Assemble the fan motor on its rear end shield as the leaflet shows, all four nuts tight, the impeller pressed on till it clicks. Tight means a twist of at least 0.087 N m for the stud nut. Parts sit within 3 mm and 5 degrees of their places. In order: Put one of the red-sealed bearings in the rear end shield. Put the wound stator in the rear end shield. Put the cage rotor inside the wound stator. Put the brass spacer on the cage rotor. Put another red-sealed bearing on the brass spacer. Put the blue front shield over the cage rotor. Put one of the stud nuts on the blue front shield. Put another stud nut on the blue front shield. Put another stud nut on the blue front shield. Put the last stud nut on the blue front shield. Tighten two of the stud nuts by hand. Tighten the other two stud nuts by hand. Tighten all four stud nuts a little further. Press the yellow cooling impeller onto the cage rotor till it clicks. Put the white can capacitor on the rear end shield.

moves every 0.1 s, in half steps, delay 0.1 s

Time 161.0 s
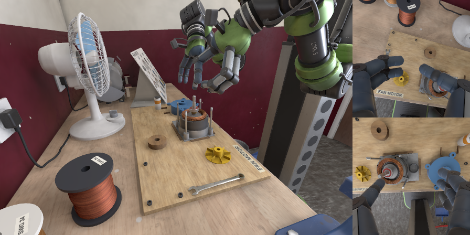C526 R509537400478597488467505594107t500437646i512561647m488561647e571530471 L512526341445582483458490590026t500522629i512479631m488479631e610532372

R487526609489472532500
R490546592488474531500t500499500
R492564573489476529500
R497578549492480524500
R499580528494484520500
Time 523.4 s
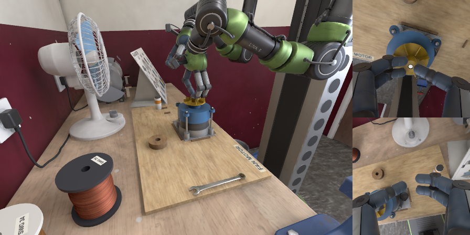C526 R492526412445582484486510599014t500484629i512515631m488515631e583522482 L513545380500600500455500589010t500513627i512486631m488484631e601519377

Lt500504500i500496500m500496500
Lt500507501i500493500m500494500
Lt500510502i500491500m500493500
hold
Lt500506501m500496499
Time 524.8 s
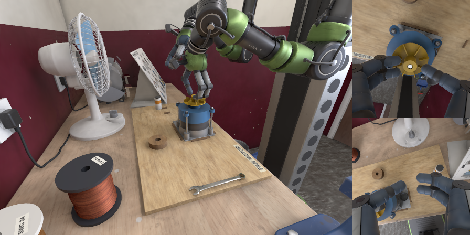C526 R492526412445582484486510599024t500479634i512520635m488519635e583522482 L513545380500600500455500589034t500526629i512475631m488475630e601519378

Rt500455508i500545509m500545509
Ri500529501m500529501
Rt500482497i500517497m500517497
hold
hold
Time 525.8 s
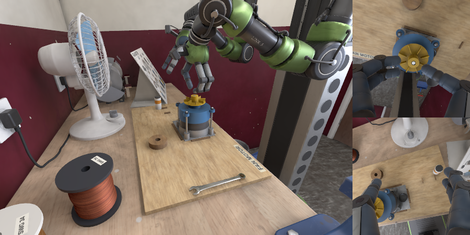C526 R491528414444582485488509599118t500432647i512568648m488567648e584522482 L512539376494600498455499589034t500526629i512475631m488475630e600519377

R465580556508524514500t500509499i500491499m500491499 L510462397487500545500
R460592565509528516500t500510500i500489500m500489500 L507464394486500546500
R457594568509528519500t500511500i500488500m500488500 L507464394485500545500
R460588563508526517500t500511500i500488500m500488500 L506466401486500543500
R466576554508524514500t500511500i500489500m500488500 L505470410488500539500
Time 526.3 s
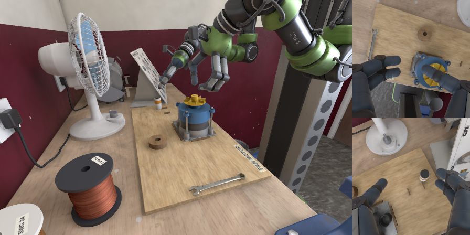C526 R482545426435576501505503600088t500447646i512552647m488551647e591522487 L513530354462592489457493590034t500526629i512475631m488475630e610521375

R473558542505518511500t500511500i500488500m500488500 L505476427489500532500
R481540529505512509500t500511500i500488500m500488500 L504482446491498522500
R491522517503508506500t500511500i500488500m500488500 L504488469494498514500
R497510508t500509500i500493500m500498500
Rt500521495i500484497m500484497
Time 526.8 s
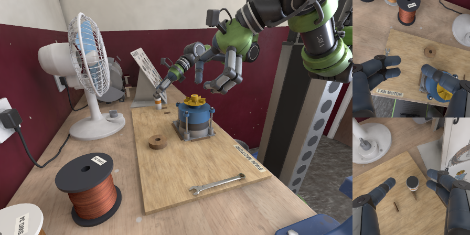C526 R477556434430571512516500599055t500463646i512535647m488535647e593522488 L513526341445582484458490590034t500526629i512475631m488475630e615521376

Rt500503500i500497500m500497500
Rt500513497i500490498m500489498
Rt500494502i500503501m500503501
R501508501m500502501
R499526501
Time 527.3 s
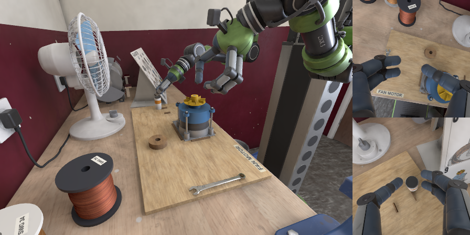C526 R477556434430571512517500599036t500474645i512526646m488527646e593522488 L513526340445582483458490590034t500526629i512475631m488475630e616521376

R499540501500498500500
R499544501
R500534500
hold
R501506501 L501498501
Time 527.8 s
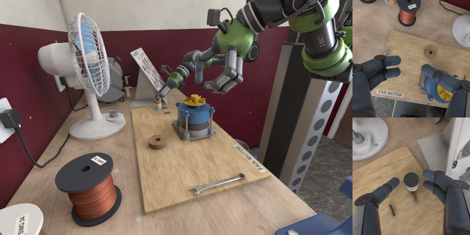C526 R476564434430571511516500599043t500469646i512529646m488529647e593522488 L513526340445582483458490590034t500526629i512475631m488475630e616521376

hold
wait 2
Rt500505500i500495500m500495500
hold
Rt500505500m500495500
Rt500505500i500495500m500495500
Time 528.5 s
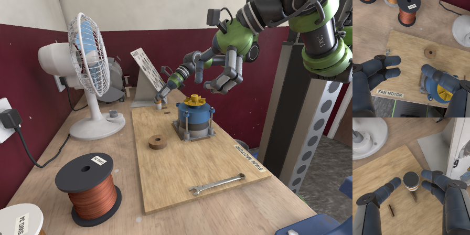C526 R476564434430571511516500599036t500473646i512526646m488526647e593522488 L513526340445582483458490590034t500526629i512475631m488475630e616521376

Rt500505500i500496500m500495500
Rt500506500i500496500m500495500
Rt500505500i500496500m500495500
Rt500501500i500496500m500499500
Rt500503499i500499500m500498499
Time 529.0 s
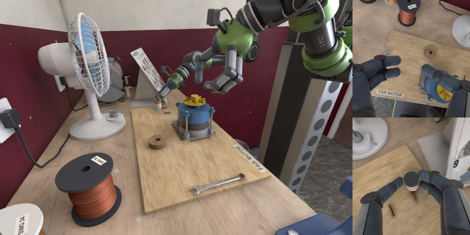C526 R476564434430571511516500599026t500478646i512521647m488521647e593522488 L513526340445582483458490590034t500526629i512475631m488475630e616521376

Rt500507497i500497499m500495498
Rt500512496i500494498m500492497
Rt500512496i500492497m500491497
hold
Rm500490497
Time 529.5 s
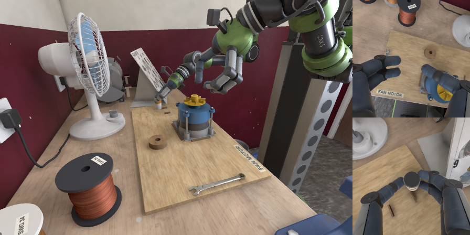C526 R476564434430571511516500599023t500480645i512520646m488520647e593522488 L513526340445582483458490590034t500526629i512475631m488475630e616521376

R503498500
R507486496500494500500
R513476490500484500500
R522472485500472500500
R529476478500462500500
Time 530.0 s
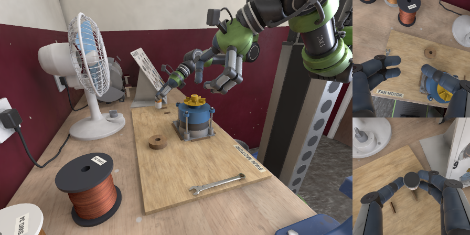C526 R478562433430571508511500599023t500480645i512520646m488520646e594522488 L513526340445582483458490590034t500526629i512475631m488475630e616521376

R535478473500454500500
R535478470499452501500
R535480470499450501500
R532482470500450500500
R533482471500452500500
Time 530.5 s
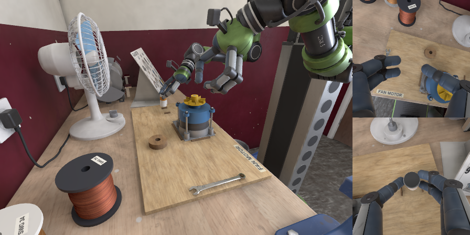C526 R485558426431570484477500597023t500480645i512520646m488520646e597522490 L513526340445582483458490590034t500526629i512475631m488475630e616521376

R532480470500452500500
R533480471500452500500
R532480470500450500500
R532480470500452500500
R532482470499452499500
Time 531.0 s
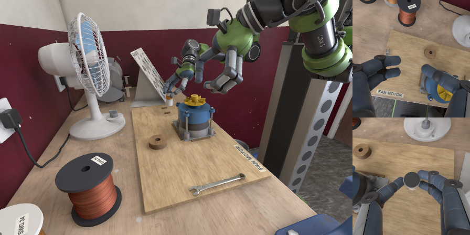C526 R492554419441570460444499583023t500480645i512520646m488520646e595522488 L513526340445582483458490590034t500526629i512475631m488475630e616521376

R535482470500452497500
R532480470500450500500
R532480470500450500500
R532482470500452500500
R532482470501452499500
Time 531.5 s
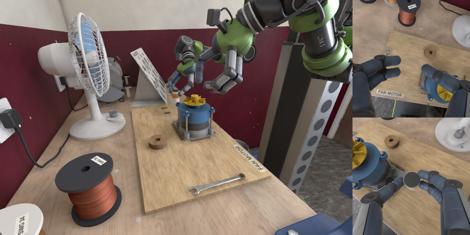C526 R499550411459570442418500557023t500480645i512520646m488520646e588522485 L513526340445582483458490590034t500526629i512475631m488475630e616521376

R531484468501452499500
R528488468500450500500
R526498470499454499500
R524522467499466499500
R522542462
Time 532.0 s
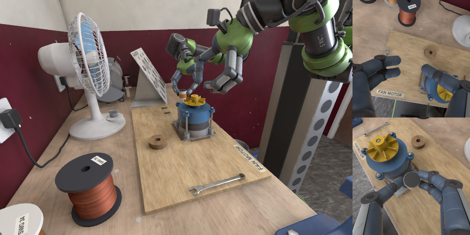C526 R505548404482571431403500525023t500480645i512520646m488520646e578521481 L513526340445582483458490590034t500526629i512475631m488475630e616521376

R519550465
R515542475
R507526487
R504512496
hold
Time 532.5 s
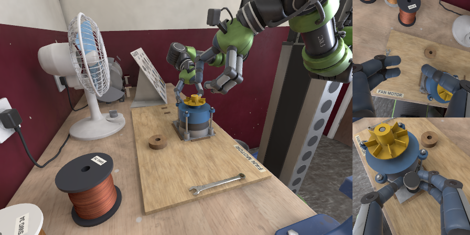C526 R508557398486571431402500520023t500480645i512520646m488520646e576521479 L513526340445582483458490590034t500526629i512475631m488475630e616521376

R501500501
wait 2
R501500501503500500500
R501504501507500496500
R501508501507500493500
R501510501506500494500
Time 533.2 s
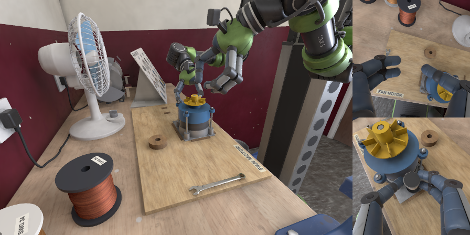C526 R508557398486572432402500520023t500480645i512520646m488520646e576521479 L513526340445582483458490590034t500526629i512475631m488475630e616521376

R501512501
R503510500
R503510500
R503512500
R503514500
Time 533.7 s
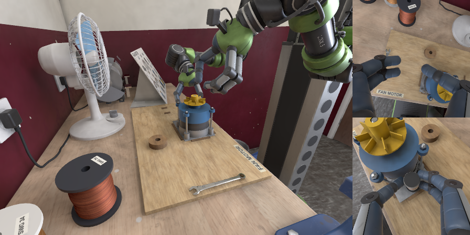C526 R508560398488574434402502520023t500480645i512520646m488520646e575520478 L513526340445582483458490590034t500526629i512475631m488475630e616521376

R503512500
R503512500
R503512500
R501512501
R501512501
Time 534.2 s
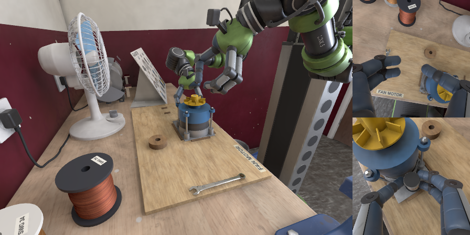C526 R508563398488574434402502520023t500480645i512520646m488520646e575521478 L513526340445582483458490590034t500526629i512475631m488475630e616521376

R501510501
R501498501
hold
hold
hold
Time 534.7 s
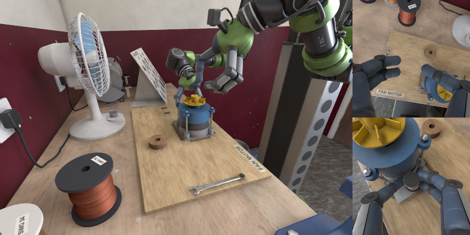C526 R508563398488574434402502520023t500480645i512520646m488520646e575521478 L513526340445582483458490590034t500526629i512475631m488475630e616521376

hold
hold
Rt500506498i500495498m500494498
Rt500501500i500499500m500498500
Rt500499500i500501500m500501500
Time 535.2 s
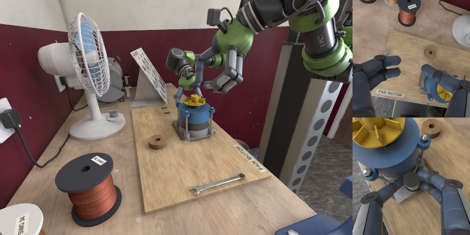C526 R508563398488574434402502520023t500480645i512520646m488521646e575521478 L513526340445582483458490590034t500526629i512475631m488475630e616521376

Rt500498500i500502500m500502500
Rt500497500i500504500m500504500
Rt500494500i500506500m500506500
Rt500494500m500505500
hold
hold
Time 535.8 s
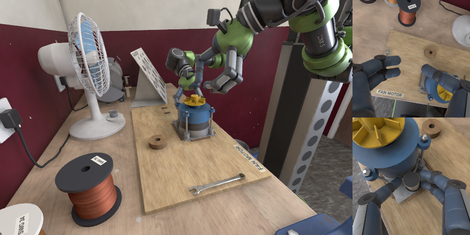C526 R508563398488574434402502520035t500473646i512526646m488526646e575521478 L513526340445582483458490590034t500526629i512475631m488475630e616521376

hold
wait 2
R505484514
R508466529
R507452540500502500500
R505448543501508499500
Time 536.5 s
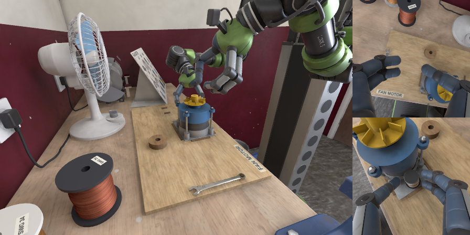C526 R509560401488574434402502520039t500471645i512527646m488527646e576521479 L513526340445582483458490590034t500526629i512475631m488475630e616521376

R498450532500520497500
R491456522500532494500
R485460514500540494500
R481460509500544494500
R481462509500544494500
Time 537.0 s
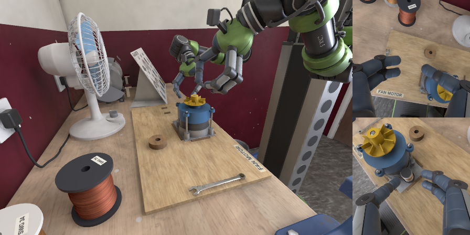C526 R507550407478575438408505539039t500471645i512527646m488527646e581522482 L513526340445582483458490590034t500526629i512475631m488475630e616521376

R483462508500544494500
R483462508503544494500
R481460507503544494500
R480460508500544494500
R480462508500546494500
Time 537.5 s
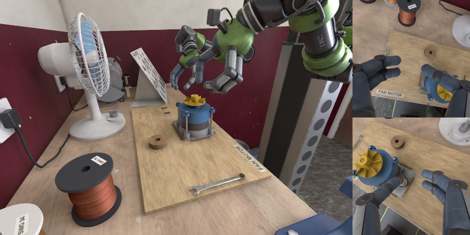C526 R502542409462577449426508567039t500471645i512527646m488527646e586522484 L513526340445582483458490590034t500526629i512475631m488475630e616521376

R480462508500546494500
R481460507502544496500
R480460508502544496500
R481460507502544496500
R480462508502544496500
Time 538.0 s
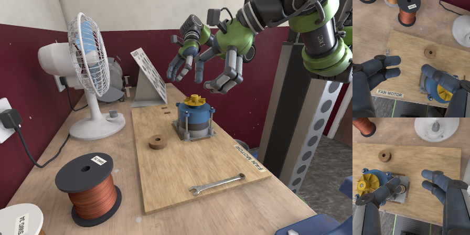C526 R497534410451580465453510588039t500471645i512527646m488527646e587522485 L513526340445582483458490590034t500526629i512475631m488475630e616521376

R481462507502544496500
R481464507502542496500
R483466505500538497500
R490476504500526497500
hold
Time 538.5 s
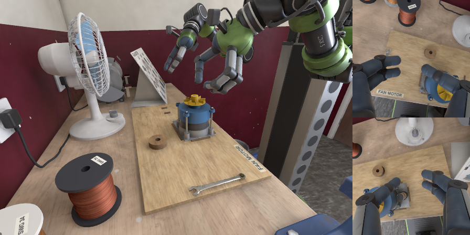C526 R492527412445582482482510598039t500471645i512527646m488527646e584522482 L513526340445582483458490590034t500526629i512475631m488475630e616521376

R500496503
hold
hold
hold
hold
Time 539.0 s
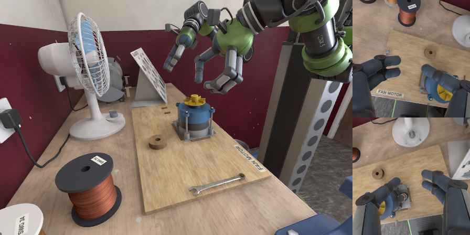C526 R492526412445582484486510598039t500471645i512527646m488527646e583522482 L513526340445582483458490590034t500526629i512475631m488475630e616521376

hold
hold
hold
hold
hold
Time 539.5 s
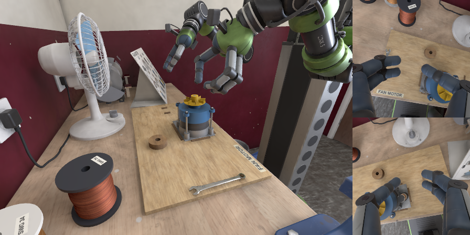C526 R492526412445582484486510598039t500471645i512527646m488527646e583522482 L513526340445582483458490590034t500526629i512475631m488475630e616521376

done
